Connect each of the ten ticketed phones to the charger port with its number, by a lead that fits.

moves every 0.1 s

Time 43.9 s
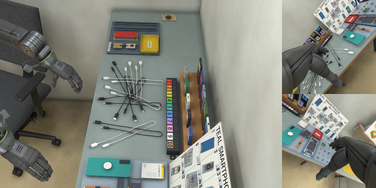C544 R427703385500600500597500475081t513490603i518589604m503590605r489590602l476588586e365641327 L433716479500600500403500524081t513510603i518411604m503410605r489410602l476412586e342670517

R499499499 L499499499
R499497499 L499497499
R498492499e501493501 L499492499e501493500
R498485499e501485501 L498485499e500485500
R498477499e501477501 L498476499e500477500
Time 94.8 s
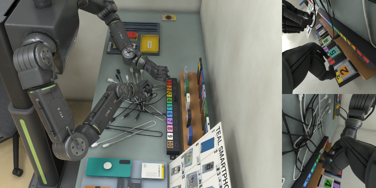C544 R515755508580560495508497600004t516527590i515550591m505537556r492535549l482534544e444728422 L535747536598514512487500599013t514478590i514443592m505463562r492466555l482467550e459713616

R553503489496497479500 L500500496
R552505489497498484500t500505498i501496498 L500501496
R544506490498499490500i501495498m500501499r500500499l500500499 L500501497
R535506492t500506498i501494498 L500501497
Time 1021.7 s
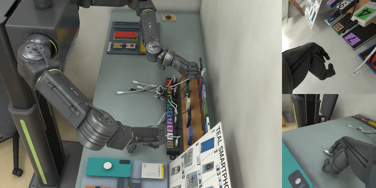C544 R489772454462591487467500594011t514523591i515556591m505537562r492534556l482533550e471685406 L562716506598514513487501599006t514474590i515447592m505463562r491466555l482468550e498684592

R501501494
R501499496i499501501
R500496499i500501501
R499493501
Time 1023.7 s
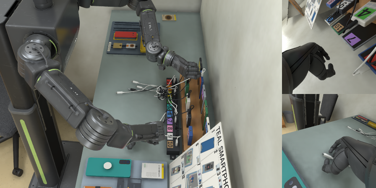C544 R488770457462591487467500594012t514523591i515557592m505537562r492534556l482533550e470684406 L562716506598514513487500599006t514474590i515447592m505463562r491466555l482468550e498684592

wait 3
R499499501
hold
Re502500500 L499498501e501500500
Re501503498 Le502502501
Re500505496 Le502505501
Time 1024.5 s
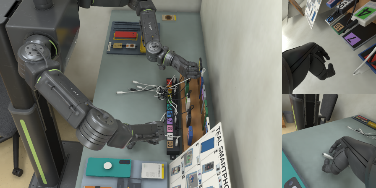C544 R488770457462591486467500594012t514523591i515557592m505537562r492534556l482533550e471684405 L562716506598514513487501599006t514474590i515447592m505463562r491466555l482468550e498684592

Re498508495 Le502507502
R499498500e497510494 L499498500e502509502
Re496512494 Le502510502
Re496512494 Le502510502
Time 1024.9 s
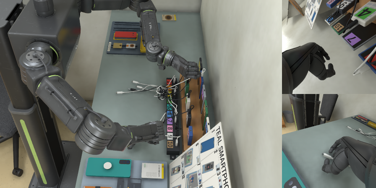C544 R488770457462591486467500594012t514522591i515557592m505537562r492534556l482533550e469687403 L562716506598514513487500599006t514474590i515447592m505463562r491466555l482468550e499686593

Re496512494 L499499501e501509502
Re497512495 Le501509502
R499500501e497512496 Le500509502
Re498510497 L499500501e500508501
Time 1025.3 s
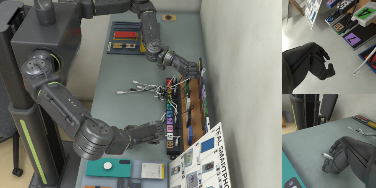C544 R488770457462591486467500594012t514523591i515557592m505537562r492534556l482533550e468691401 L562716506598514513487501599006t514474590i515447592m505463562r491466555l482468550e499689594

hold
Re500505500 Le501504500
hold
hold
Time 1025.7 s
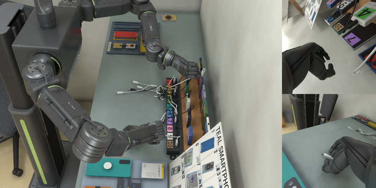C544 R488770457462591487467500594012t514522591i515557592m505537562r492534556l482533550e467692400 L562716506598514513487500599006t514474590i515447592m505463562r491466555l482468550e499691594

hold
hold
R499500501499500501500t500501500i500499500
R499501502499500503500i500499499
R500501503498500505500t500503499i500496498m500500499r500500499
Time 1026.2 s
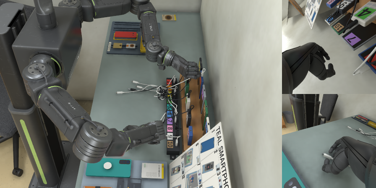C544 R488770457461591486467500594011t514523591i515556592m505537562r492534556l482533550e468692401 L562716506598514513487500599006t514474590i515447592m505463562r491466555l482468550e499691594

R500502504498500507500t500502500i500498500m500500501r500499500
R500502504497500508500i500498500m499500500
R499503505497500508500t500503499i500497499m500500498r500500498l500500499
R499504504497500507500t500499500i500499500m500501500r499500500l500500501
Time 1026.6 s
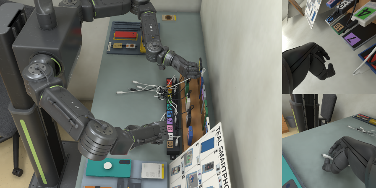C544 R488771458453587483467500594007t514525590i515553591m505536562r492534555l482533549e471694404 L562716506598514513487500599006t514474590i515447592m505463562r491466555l482468550e499691594

R499505504498501506500t500501499i500497499m501500500r500500499l501500500
R499507503t500500501i500500501m500500502r500500501
R499508502499500502500t500501500i500499500m500500501
R499508501t500500501i500501501
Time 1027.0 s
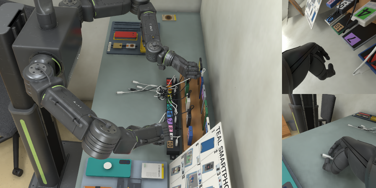C544 R488773459448584482468500595006t514526590i515552591m505537562r492534555l483533550e473696406 L562716506598514513487500599006t514474590i515447592m505463562r491466555l482468550e499691594

R499507500l500500501
R500504500500500500500
hold
hold
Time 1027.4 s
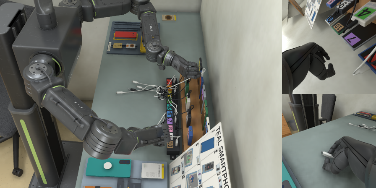C544 R488775459448583482467500595006t515526591i515553592m505537562r492534555l482533550e474697407 L562716506598514513487500599006t514474590i515447592m505463562r491466555l482468550e499691594

Rt500503500i500497500
Rt500505500i500495500
hold
Ri501495500
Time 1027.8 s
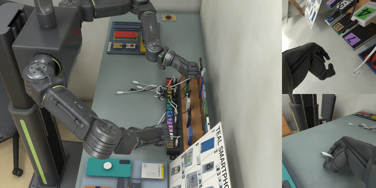C544 R488775459448583482467500595000t515530591i515549592m505537562r492534555l482533550e474697407 L562716506598514513487500599006t514474590i515447592m505463562r491466555l482468550e499691594

Rt500503500i501495500
Rt500499499i500498499
Rt500503498i500496497m500500499r500500499l500500499
Rt500504498i501495497m500500497r500500497l500500498
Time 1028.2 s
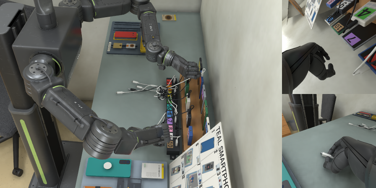C544 R488775459448583482467500595000t515530590i515547592m505537562r492534555l482533550e474697407 L562716506598514513487501599006t514474590i515447592m505463562r491466555l482468550e499691594

Rt500503499i501497499
Rm500500497l500500498
Rm500500497r500501498l500500498
hold
hold
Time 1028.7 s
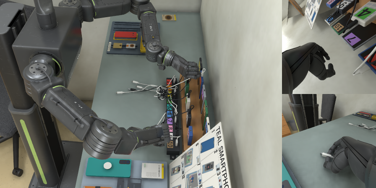C544 R488775459448583482467500595000t515530590i516546592m506537558r492534552l482533547e474697407 L562716506598514513487501599006t514474590i515447592m505463562r491466555l482468550e499691594

R499496500t501505498i501495497r500500499l500500499
R499493500t501508496i501492495m500500498r500501498l500501498
R499487500r500500498
R499482501m500500498r500500498l501501498
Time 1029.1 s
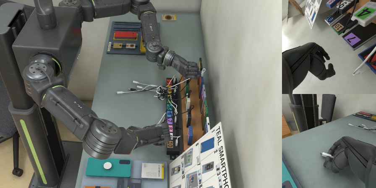C544 R488773459448583482467500595000t515531590i516546592m506537556r492535550l482534545e473697406 L562716506598514513487500599006t514474590i515447592m505463562r491466555l482468550e499691594

R500474501m500500498r500500498l500501498e498485496
R501467501500501498500e495480493
R508460503501502492500m500501498e493476491
R514457505502502486500r499501499l500500499e490474488
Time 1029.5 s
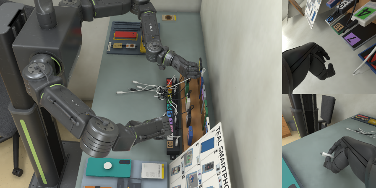C544 R489763459450585482468501595000t515531590i516546592m506537554r492535548l482535543e471691404 L562716506598514513487500599006t514474590i515447592m505463562r491466555l482468550e499690594

R520459507503503481500e487475488
R523464508503504478500e487478489
R524469509503504477500e487482490
R525472508503504477500e490484493
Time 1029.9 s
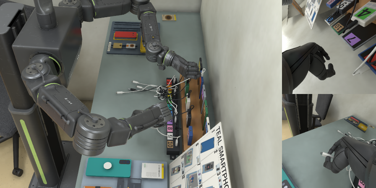C544 R495753461467594486472504596000t515531590i516546592m506538553r491536547l482535543e467683400 L562716506598514513487500599006t514474590i515447592m505463562r491466555l482468550e499691594

R525473509504504477500
R525473509504504477500
R525473509504505476500
R525473508503505476500
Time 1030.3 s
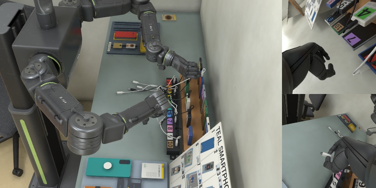C544 R506743465496600492479507597000t515531590i516546592m506538553r491536547l481535543e463679397 L562716506598514513487500599006t514474590i515447592m505463562r491466555l482468550e499690594

R524473509503505476500
R524474509503504476500
R525474509503504476500e493490497
R525474509503504476500e494490498
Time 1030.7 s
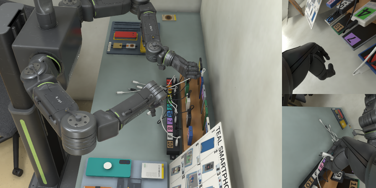C544 R514736467519598494485508599000t515531590i516546592m506538553r491536547l481535543e460676396 L562716506598514513487500599006t514474590i515447592m505463562r491466555l482468550e499691594

R525474509504504476500e495489499
R524475509504504476500e496493499
R525475509504504476500t501508496i502492495
R525475509503504476500t501510495i502490494
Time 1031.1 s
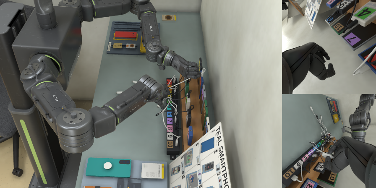C544 R525726470547588497493507599000t515531590i517546592m506538553r491536547l481535543e458672395 L562716506598514513487500599006t514474590i515447592m505463562r491466555l482468550e499690594

R527476509503504476500t501508496i501492495
R528477509503504476500t501510495i499490494
R532477509503504476500t501511494i500489493
R533479509503504477500t502513493i500488492
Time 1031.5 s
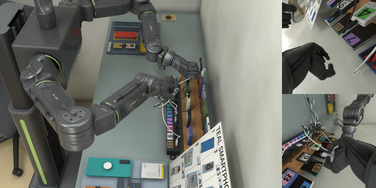C544 R535718473568573497499505600000t514531590i518545592m506538553r491536547l481535543e459671396 L562716506598514513487500599006t514474590i515447592m505463562r491466555l482468550e499690594

R524485507503503483500t503515491i501486490
R513492504t503516490i502485489
hold
Rt502511494i502488493r500501499
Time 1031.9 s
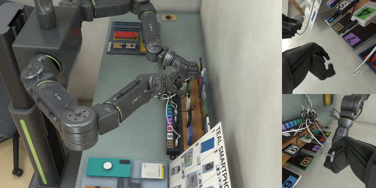C544 R542714475578562497502502600000t514532590i516546592m506538553r491536547l481535543e461672397 L562716506598514513487500599006t514474590i515447592m505463562r491466555l482468550e499690594

Rt501507497i501493496m500500499
hold
R499499501
hold
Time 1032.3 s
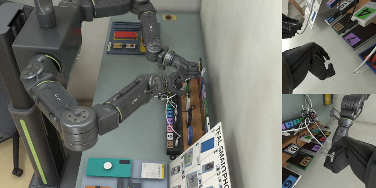C544 R542714475578562497502502600000t514531590i516546592m506538552r491537547l481535543e461673397 L562716506598514513487500599006t514474590i515447592m505463562r491466555l482468550e499690594

hold
R501500501499504499500 L496496516
R504500501499508499500 L492493533
R509500501499514498500e511505507 L489490552
R513499502500518498500e516508511 L487488562
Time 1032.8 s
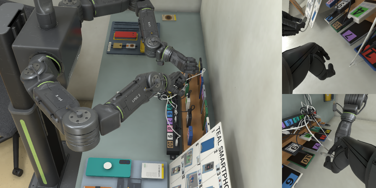C544 R543714474578562491509503600000t514531590i516546592m506538552r491537547l481535543e463674398 L560714513598514513487500599006t514474590i515447592m505463562r491466555l482468550e495690602

R516499502500522497500 L487488566
R517499502500524496500t501509495i502491494m500500501 L486487567
R518499501500525496500t501511494i502489493 L487488566e451492551
R518499501500525496500t502512493i503488492 L487488562e451492544
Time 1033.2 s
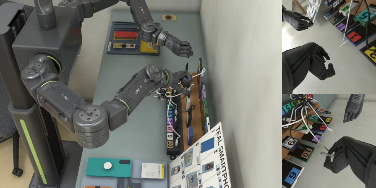C544 R548714474576560474531502595000t514531590i516546592m506538552r491537547l481535543e469677402 L556711532598514513487501599006t514474590i515447592m505463562r491466555l482468550e481687620

R518499500500526496500t502514492i503487491 L490491544
R518500500499526496500t503515491i503485490 L494495524
R518501500499526496500t503516490i504484489
R518502500499525496500
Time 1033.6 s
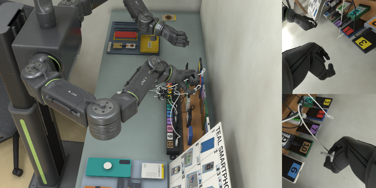C544 R555714474566556450560501580000t515531590i516545592m506538553r491537547l481535543e477679411 L553708546598514513487501599006t514474590i515447592m505463562r491466555l482468550e472686627

R516503500499525497500
R514504500499525497500e523498536
R512504500499525497500e522487541
R512505500499525497500e520477545
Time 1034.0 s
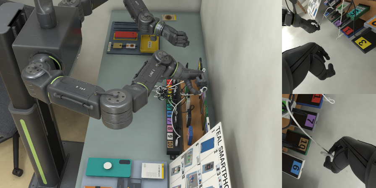C544 R560716473551554433580499560000t515531590i516545592m506538553r491537547l481535543e485679422 L553709546598514513487501599006t514474590i515447592m505463562r491466555l482468550e472686627

R511506500499525497500e517463553
R510507499499525497500e513457560
R509507498499526496500e510459566
R509507497499526496500e507471567
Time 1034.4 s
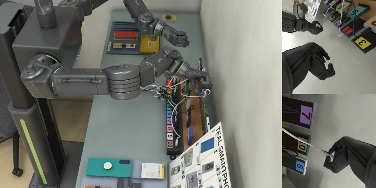C544 R563718473535552422592497539000t515531590i516545592m506538553r491537547l481535543e490666440 L553709546598514513487501599006t514474590i515447592m505463562r491466555l482468550e472686627

R508507498500525496500e505482566
R508509498500524497500e504495563
R506510498500522497500e503505555
R505513499500519498500e502513546
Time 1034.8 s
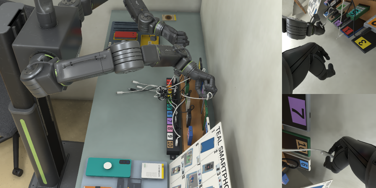C544 R566721472513551415599493511000t515531590i516545592m506538553r491537547l481535543e491662460 L553709546598514513487501599006t514474590i515447592m505463562r491466555l482468550e472686627

R502515499500514498500e503518533
R500517500500509499500e502517524
R499513499500505499500t502515492i503486491e502514513
Rt501510495i502491494m500500499e501508508
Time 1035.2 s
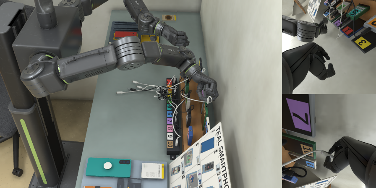C544 R566726472500550414599491495000t515531590i516545592m506538553r491537547l481535543e492667470 L553709546598514513487501599006t514474590i515447592m505463562r491466555l482468550e472686627

Rt501508497i502493496
Rt501508496
hold
hold
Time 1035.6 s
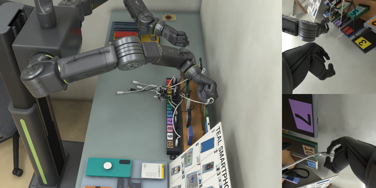C544 R566727472500550414599491494000t514531591i519545592m506538552r491537547l481535543e492667470 L553708546598514513487501599006t514474590i515447592m505463562r491466555l482468550e472686627

hold
hold
R498499498
L499499498
hold
